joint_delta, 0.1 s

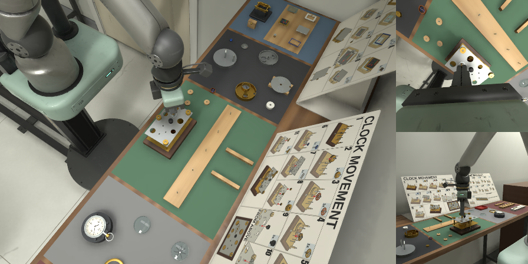R joints -22 15 -13 125 5 40 139, 430 71 949, 0 0 -100, 72 -69 0, 1. Torso joints 516. Base. Camera 693 -234 1586, -23 39 -89, 85 53 1

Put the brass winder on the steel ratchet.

R484501480504513493592539 B500500500
